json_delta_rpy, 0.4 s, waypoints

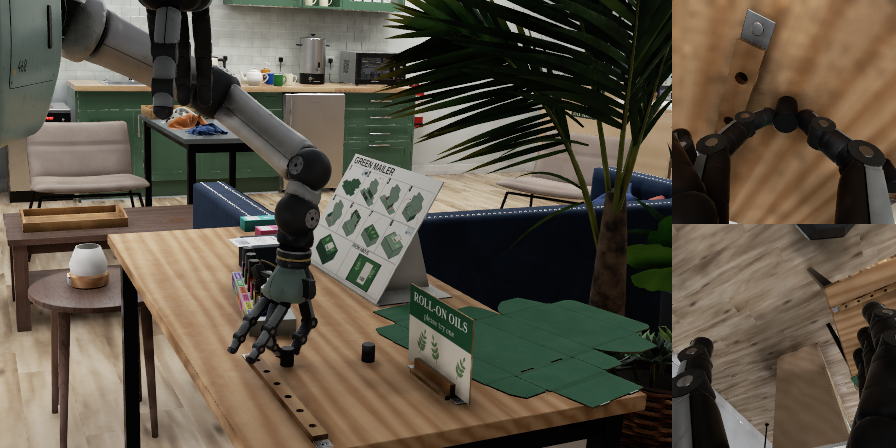R 366 -304 498, 0 0 -100, 0 100 0, 126, tips 0 -75 145, 23 74 147, 0 74 147, -23 74 147. L 484 193 33, -6 -5 -100, 77 64 -8, 17, tips 0 20 144, 23 -97 134, 0 -15 146, -23 -93 138. Base. Camera 487 -1164 566, 5 97 -22, 100 -5 3

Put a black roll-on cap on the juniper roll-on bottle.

{"right": {"position": {"x": 0.0, "y": -0.3, "z": -0.1}, "rotation": {"roll": -0.1, "pitch": 0.0, "yaw": 0.0}, "thumb": {"thumb_x": 0.0, "thumb_y": 0.1, "thumb_z": 0.0}, "index": {"index_x": 0.0, "index_y": -0.1, "index_z": 0.0}, "middle": {"middle_x": 0.0, "middle_y": -0.1, "middle_z": 0.0}, "ring": {"ring_x": 0.0, "ring_y": -0.1, "ring_z": 0.0}}, "left": {"position": {"x": -0.3, "y": 1.7, "z": 8.6}, "rotation": {"roll": 0.1, "pitch": 0.4, "yaw": 0.0}, "grip": 0.02, "thumb": {"thumb_x": 0.0, "thumb_y": -15.9, "thumb_z": -6.3}, "index": {"index_x": 0.0, "index_y": 10.4, "index_z": 6.9}, "middle": {"middle_x": 0.0, "middle_y": 24.5, "middle_z": -12.2}, "ring": {"ring_x": 0.0, "ring_y": 4.4, "ring_z": 2.9}}, "base": {"forward": 0.0, "left": 0.1, "turn_left": 0.0}}
